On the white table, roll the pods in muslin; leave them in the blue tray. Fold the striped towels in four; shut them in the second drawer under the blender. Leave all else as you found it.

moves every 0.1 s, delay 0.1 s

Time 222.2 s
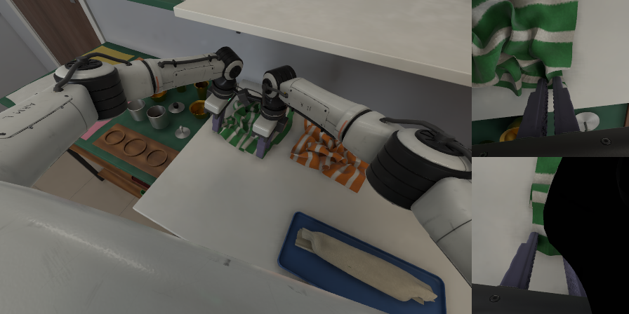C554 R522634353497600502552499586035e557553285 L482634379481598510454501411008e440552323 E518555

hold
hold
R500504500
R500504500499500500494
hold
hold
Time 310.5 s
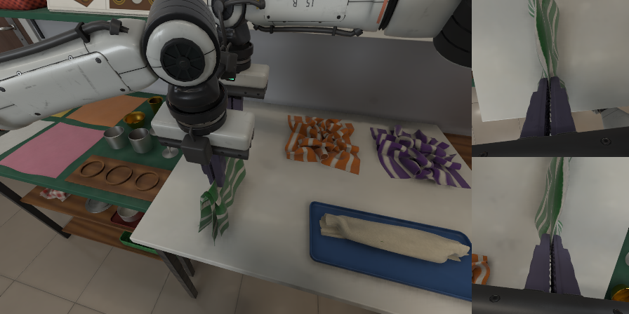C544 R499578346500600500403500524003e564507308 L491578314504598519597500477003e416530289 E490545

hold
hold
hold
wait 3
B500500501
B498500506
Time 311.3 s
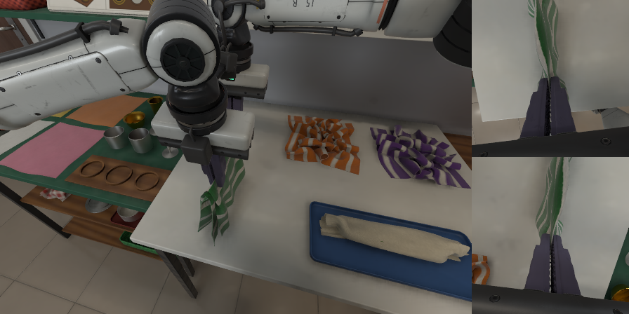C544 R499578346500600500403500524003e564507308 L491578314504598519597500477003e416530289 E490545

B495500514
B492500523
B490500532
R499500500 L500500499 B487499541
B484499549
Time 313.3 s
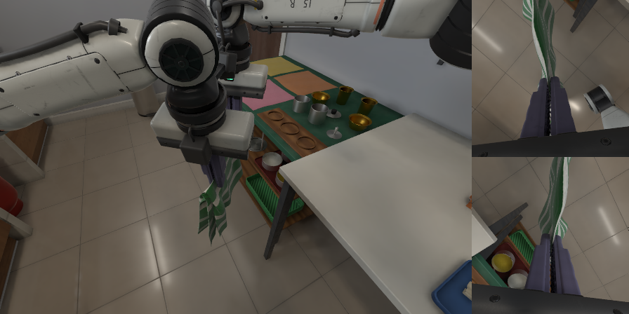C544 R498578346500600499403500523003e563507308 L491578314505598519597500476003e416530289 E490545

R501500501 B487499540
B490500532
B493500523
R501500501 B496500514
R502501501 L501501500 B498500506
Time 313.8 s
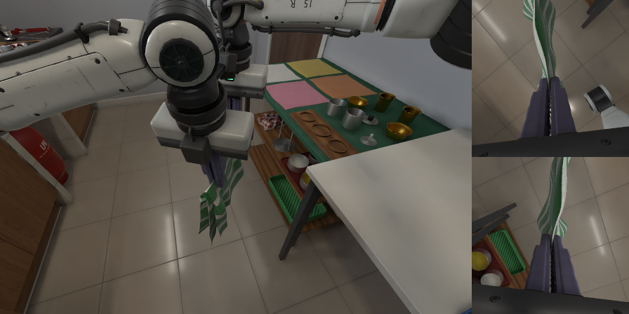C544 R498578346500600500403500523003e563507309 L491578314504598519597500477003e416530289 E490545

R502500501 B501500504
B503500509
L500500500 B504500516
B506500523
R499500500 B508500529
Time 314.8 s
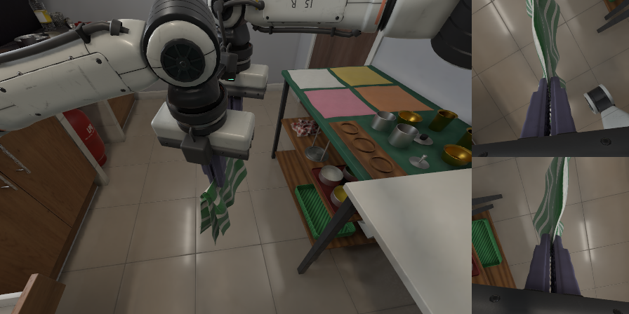C544 R498578346500600499403500523003e563507308 L491578314504598518597500477003e416530289 E490545

B516501561
L499500499 B517501565
L499500499 B519501568
R499500501 B520501572
R499500501 B520501575
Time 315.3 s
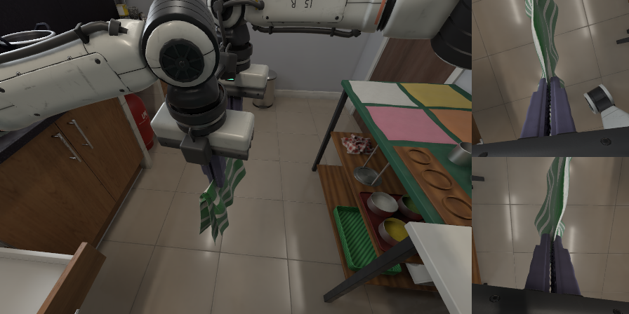C544 R498578346500600499403500523003e563507309 L491578314504598519597500477003e416530289 E490545

B520501577
B521502579
B522502581
B522502582
B522501582
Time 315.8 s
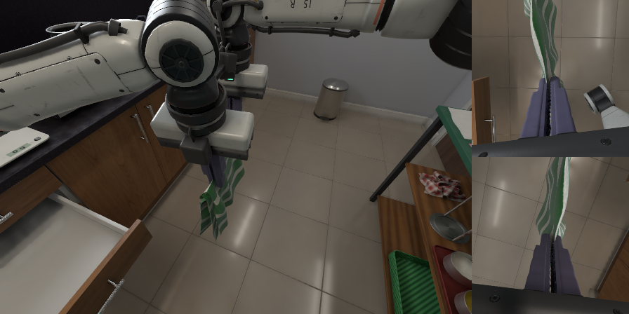C544 R498579346500600499403500523003e563507308 L491578313504598518597500477003e416530289 E490545

B522501582
B522502581
B522502580
B521502579
B520501577
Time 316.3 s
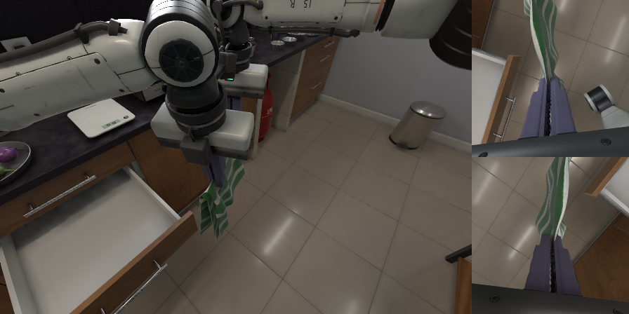C545 R498579346500600499403500523003e563507308 L491578313505598518597500476003e416530289 E490545

B520501574
B519501571
B518501567
B517501564
B516501560
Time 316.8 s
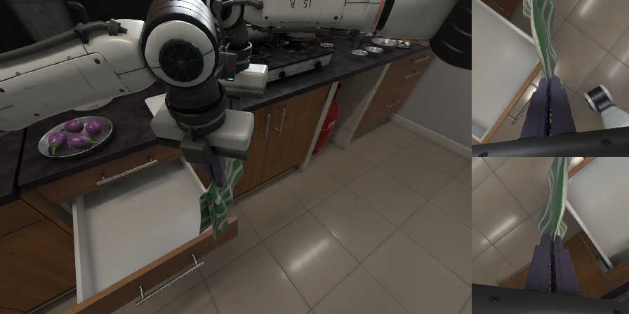C545 R498579346500600499403500523003e563507308 L491578313505598518597500476003e416530289 E490545

B515501555
B513501549
B512501544
R501499500 B511500539
B509500533
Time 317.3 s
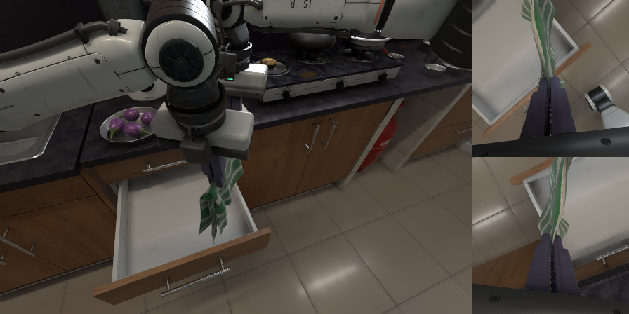C544 R498578346500600499403500523003e563507308 L491578314505598518597500476003e416530289 E490545

R501500501 L501500500 B507500527
R501500500 B505500521
B504500515
R502500501 L501500499 B502500508
hold
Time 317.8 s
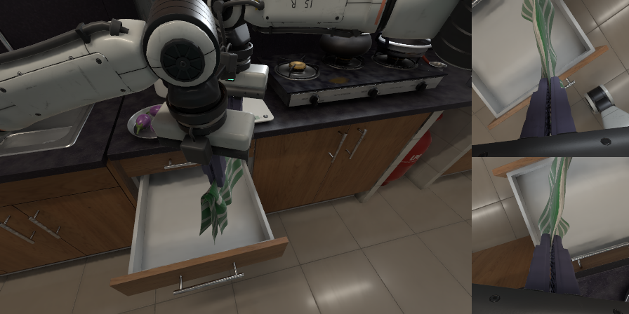C544 R498579346500600499403500523003e563507308 L491578314504598518597500476003e416530289 E490545

hold
hold
hold
R500500500 L500500500500500500500
hold
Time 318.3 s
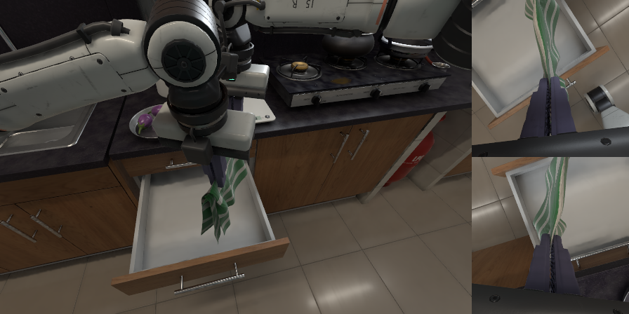C544 R499579346500600499403500523003e564507308 L491578314504598519597500477003e416530289 E490545

hold
hold
hold
hold
hold
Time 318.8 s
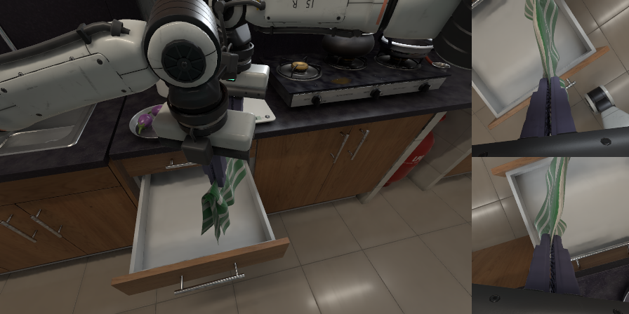C544 R499579346500600499403500523003e564507308 L491578314504598519597500476003e416530289 E490545

hold
hold
hold
hold
hold
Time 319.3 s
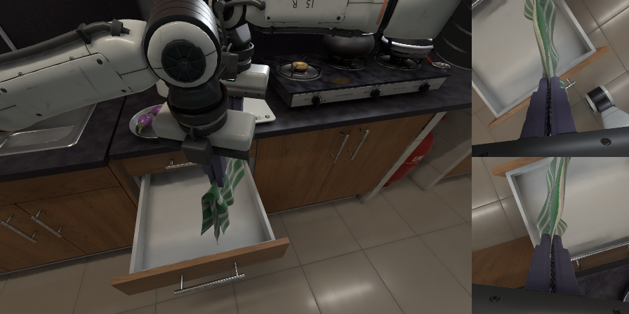C544 R499579346500600499403500523003e564507308 L491578314504598519597500476003e416530289 E490545

hold
hold
hold
hold
hold
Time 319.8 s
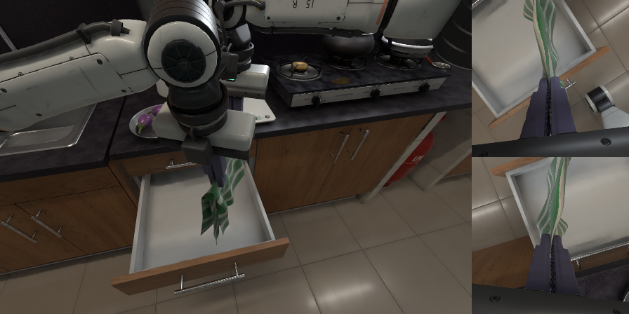C544 R499579346500600499403500523003e564507308 L491578314504598519597500476003e416530289 E490545

hold
hold
hold
hold
R498503501500503500500 L494503502500503501500
R495506502501506501500 L488507504500506501500
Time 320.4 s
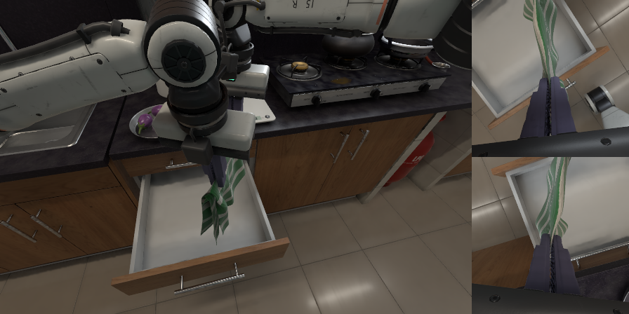C544 R499579346500600499403500523003e564507308 L491578314504598519597500476003e416530289 E490545

R494508503501507501500 L485509505500507501500
R494508503501508502500 L484508506500508502500
R493509503501510502500 L483509507501509502500
R493510503501511502500 L482511507501510502500
R492512503501511503500 L480512508501511503500
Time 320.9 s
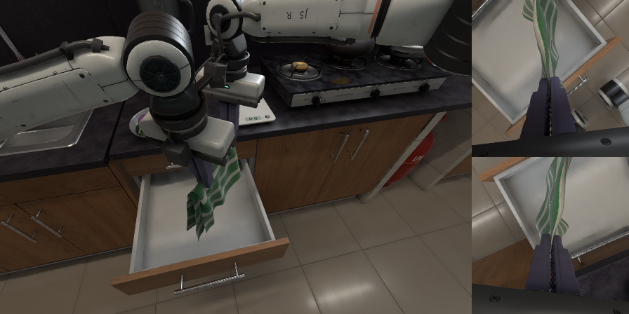C544 R495583347497600501407497538003e562509309 L483583317505598519593503462003e409533286 E490545

R492513504502511503500 L480513509501511503500
R491513504502511503500 L479513510502512503500
R490514504502512503500 L479514511502512504500
R491515504503513504500 L479515512502512504500
R491516504503512504500 L479516513503512504500
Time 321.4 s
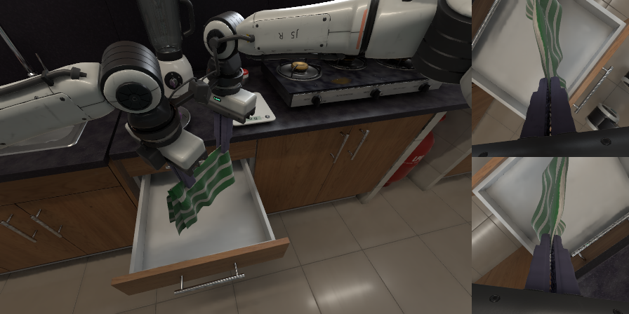C544 R491590349493600505418491557003e561512310 L472590322503598521582509443003e400537282 E490545

R491516505503512504500 L479516514504512504500
R490517505504512504500 L480518514504512504500
R490518505505512504500 L481518514504512504500
R491519505505512504500e495501500 L481518515505512504500
R491520504506512505500 L482520515506512504500
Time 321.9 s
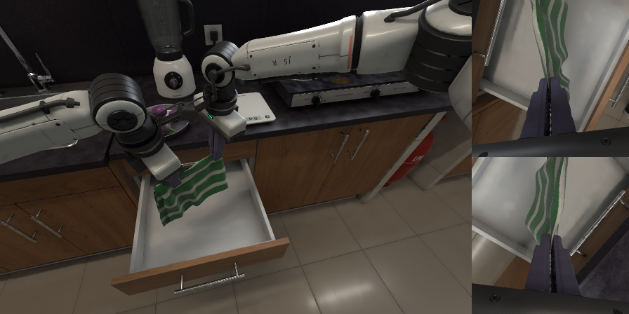C544 R485600352488598515435481574003e560515311 L461600330502596527565519426003e393541277 E490545

R491519505507512505500 L483520515507512505500
R491520505507512504500 L483520516507512505500e491506491
R490521505507512504500 L484520516508511505500e490505490
R491521505508511505500 L485521516508510504500
R492521505509510504500 L486521515508510504500
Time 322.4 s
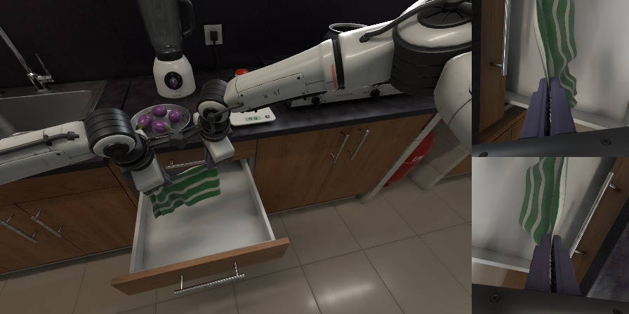C544 R480611354485594530456466583003e554516311 L451611339501592538544534417003e388545271 E490545

R492520506509509504500e486511501 L487520515509509504500
R491519507508508504500e490520503 L488519515509508503500
R492518508508507503500e492523503 L490518516509507503500
R493517510508506503500e493526503 L490518515508506503500
R493517510508505503500 L491517514508505502500
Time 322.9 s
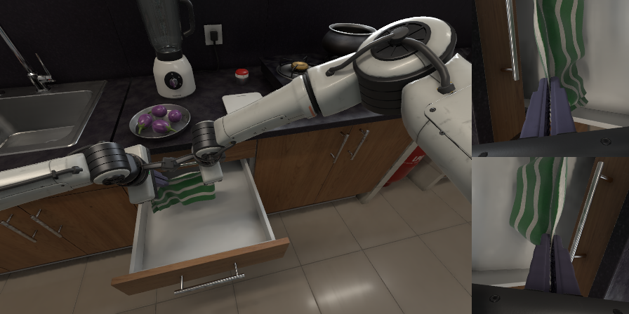C544 R475623358484587547472451582003e548524312 L444622348502585552527550418003e384551266 E490545

R493516510508504503500 L492515515508504502500
R494514511508504502500 L493515514507503502500
R495514511507503502500 L494514514507503502500
R496512511507502502500 L495512514507502502500
R496511510507502501500 L495511513507502501500
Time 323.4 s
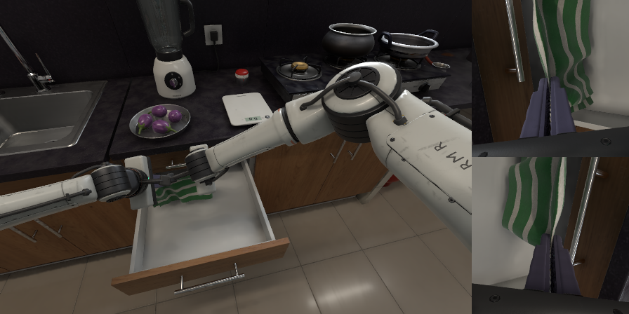C544 R471631364485578560481438576003e542535312 L440632356504577564519562424003e384557264 E490545

R497511510506502501500 L495510511506502501500
R496509508505501501500 L496509509505501501500
R498505505 L498505506503500501500
hold
hold
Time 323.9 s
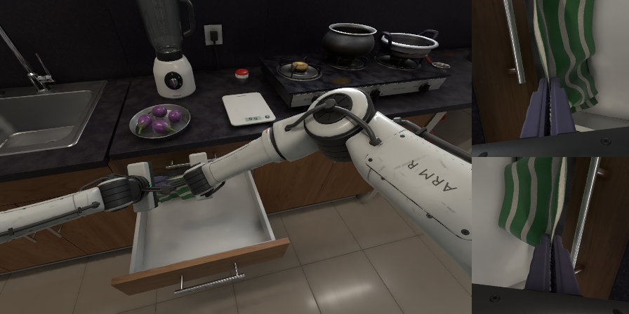C544 R470637368485572568484431570003e538542310 L438637361504571571516569430003e386562263 E490545

hold
hold
hold
hold
hold
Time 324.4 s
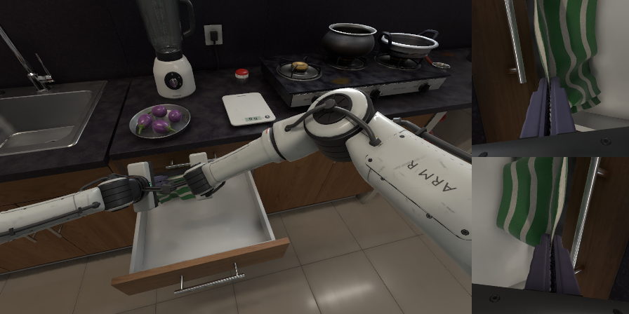C544 R470637368485572568484431570003e538542310 L438637361504571571516569430003e386562263 E490545

hold
hold
hold
hold
hold
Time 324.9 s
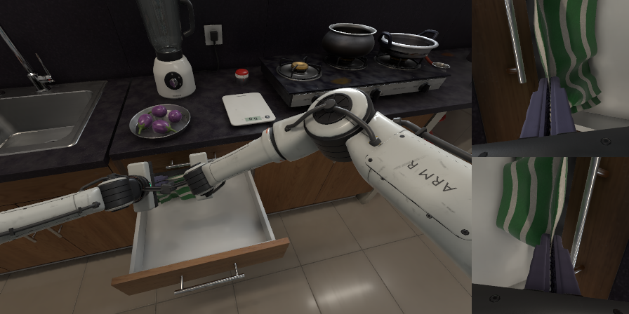C544 R470637368485572568484431570003e538542310 L438637361504571571516569430003e386562263 E490545

hold
hold
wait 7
R501502497500501501500 L501503496
R502505493 L502506492
R503508490500500500500 L502508490499500500500
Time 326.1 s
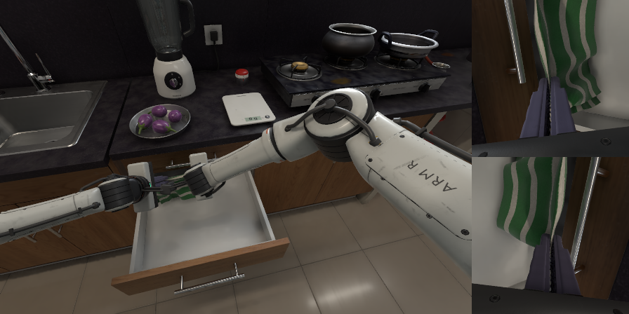C544 R470637368485572568485431570003e538542310 L438637361504571571516569430003e386562263 E490545

R504509489 L502508489
R504511488499500500500 L503510488499500500500
R503512487498500500500 L503512487499500500500
R503513487498500499500 L503513487498500500500
R504514487498500499500 L503514487497500499500
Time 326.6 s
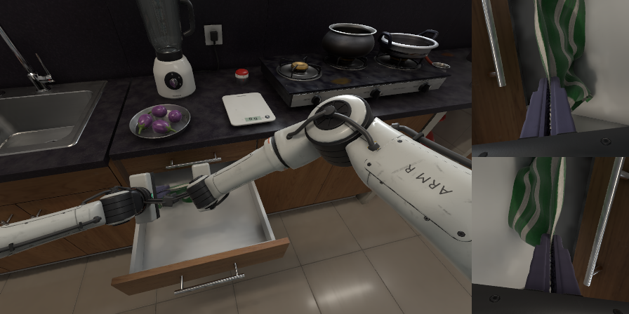C544 R471643361485573566484432572003e539546310 L440643353504572569516568428003e385566260 E490545

R503515487497500499500 L503515487497500499500e500502499
R503516487496500499500 L503516487496500499500
R503516487496500499500 L504516487496500500500
R504516487496500500500 L503516487496500500500
R503515488496500500500 L503515487497500499500
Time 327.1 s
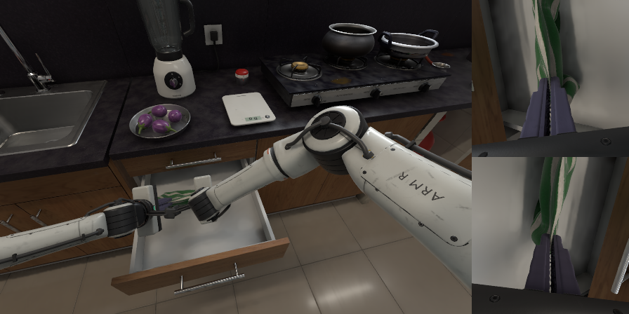C544 R473651354486577562483437575003e539549310 L441651347505576564517563424003e386567260 E490545

R503515488496500499500 L503515488497500499500
R502515489496500499500e503514498 L502515489496500499500
R502514490497500499500e504513498 L502514490496500499500
R503513492497500499500e501509498 L502513491496500500500
R502511493497500499500 L502511492496500500500
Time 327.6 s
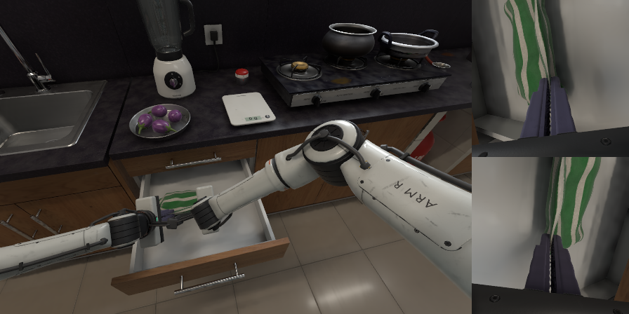C544 R475659348487582556482442580003e540555309 L443659340506580559518557420003e386570259 E490545

R501510493496500500500 L502510494497500499500
R501508495497501500500 L501509495497500499500
R501504498
hold
L500500500
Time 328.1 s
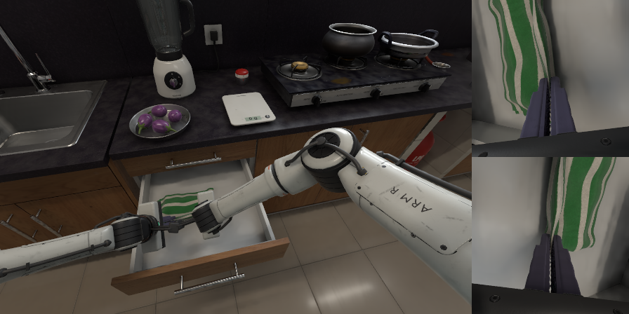C544 R475664345488585552482447583003e540558308 L444664337507583555519553417003e387571259 E490545

hold
L500499500
R500496501501499500500 L500496501502500501500
R500492503503498500500 L499492503505500501500
R499489504505499500500 L499489505506500501500
R499487505506501501500 L498487506506500501500
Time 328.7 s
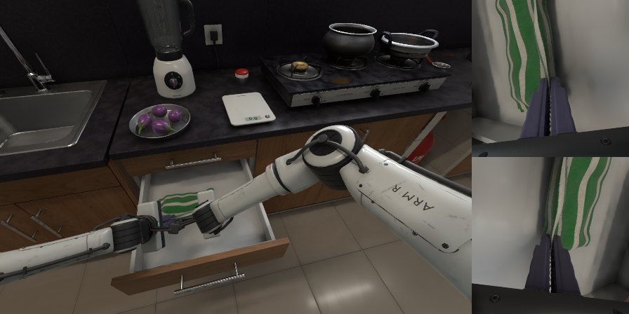C544 R475662346487583554481444581003e541557308 L443662338506581558518557420003e387571258 E490545

R498486506507501502500 L498485506507500502500
R498485507508500502500 L498485507508500502500
R498485508509500502500 L498485508509500502500
R498485509509500502500 L498485508509500502500
R498486509508500502500 L498486508508500502500
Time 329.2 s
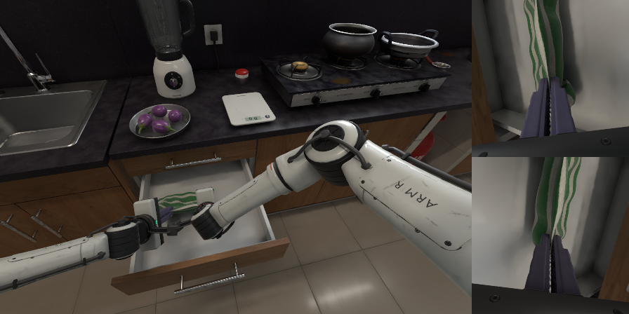C544 R474653349485574566484432572003e541555309 L442653342504572570516568429003e385572255 E490545

R498488508507500501500 L498488508507500502500
R499490507507500501500 L498490507506500502500e500500499
R498492505506500501500 L498492506506500501500e500499500
R499495503503500501500 Le500500500
L500499501
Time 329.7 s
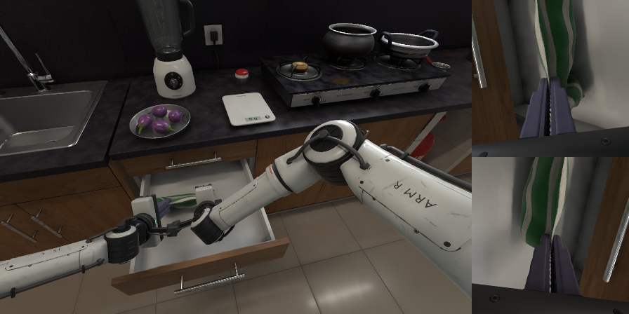C544 R473648353483565574485424563003e540554309 L442648346502563578514577437003e385573254 E490545

hold
hold
hold
R501504497499501500500 L500503497498500500500
R502508494497501500500 L501507494497500500500
R502510493496500499500 L501510493496500499500
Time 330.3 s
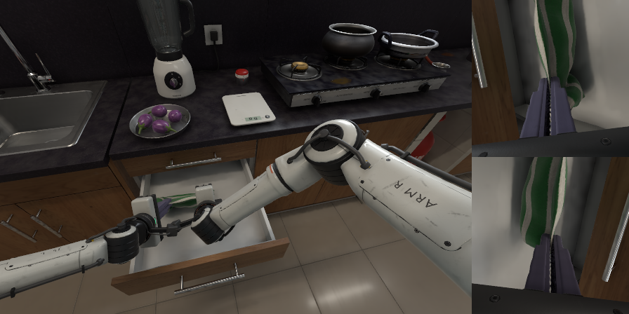C544 R473648353483565574486424563003e540555309 L442648345502564577514576437003e385573254 E490545

R502511492495500499500 L501512492495500499500
R502512491494500499500 L502512491493500499500
R503513490493500498500 L502513490492500498500
R503514490492500498500 L502514490492500498500
R502515491491500498500 L502515491492500498500
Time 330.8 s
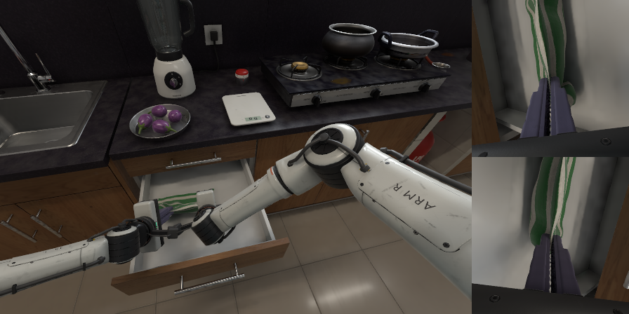C544 R475655348485573567484431571003e541556309 L443655341504572569516568429003e385572255 E490545

R502514491490500498500e498499500 L502514492491500498500
R502513491490500498500 L502513492490500498500
R502512492491500498500 L502512491490500499500
R502511493492500498500 L502511492492500499500
R502508493493500499500 L501509493493500498500
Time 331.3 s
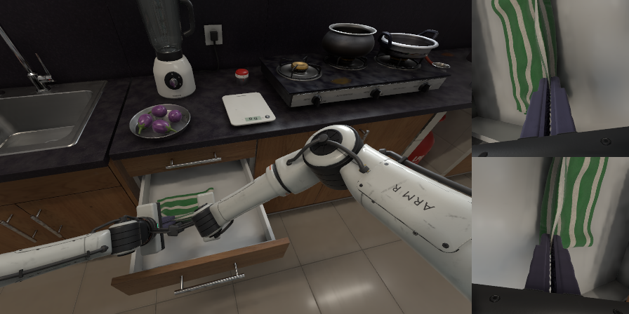C544 R476662343488584553482446582003e541557309 L444662336507582556518554418003e386571258 E490545

R502506494494500499500 L501506494494500498500
R501504497 L501503497
hold
hold
hold
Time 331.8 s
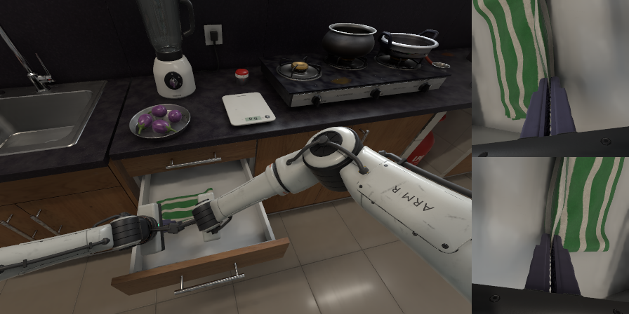C544 R476665341490588546481453586003e541557308 L444665334509586549519547414003e387570260 E490545

R500500500500500500510 L500500499500500500510
R500500500500500500509 L500500500499500500509
L500500500
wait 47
R500499500500500500517 L500499500500500500518
R500497500 L500497500
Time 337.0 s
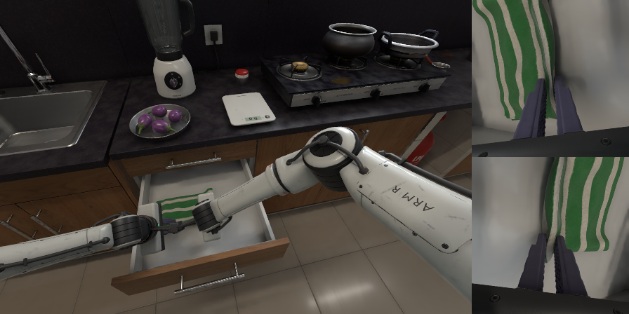C544 R476665341490588546481453586012e541557308 L444665333509587549519546414012e387570260 E490545

R500497500
L500499500
R501497499 L500497499
R501493498 L500493498
R501490497 L501490497
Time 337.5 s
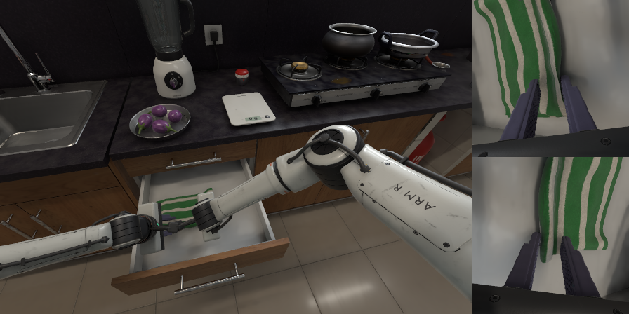C544 R476663340489588546481453586029e542555309 L444663333509587549519546414030e386569259 E490545

R501488496 L501488497
R501486496 L501485496
R501484496 L501484495
R501484495 L501484495
R501485495 L501485496
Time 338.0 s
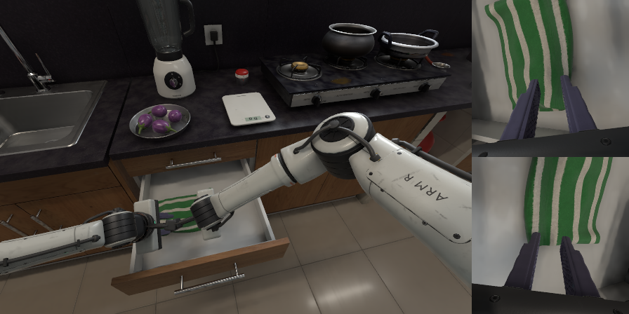C544 R477657338489588546481453586029e543551311 L445656331509587549519546414030e384566258 E490545

R501487496 L501487497
R501489497e501488502 L501489497
R501493498 L500492498
R500497499 L500497499
hold
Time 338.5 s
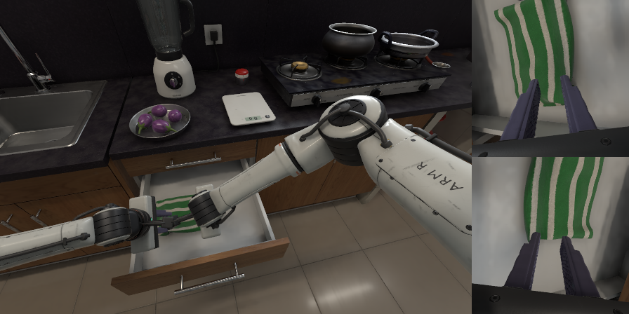C544 R477650336489588546481453586029e545545312 L445649329509587549519546414030e382563257 E490545

R500500500
hold
R500502500500500500490 L500503500501500500489e501498502
R499507501500501500500 L499508500e502501501
R498512501500501500480 L499512501501500501479
R498515501501500500500 L498515501501500501500
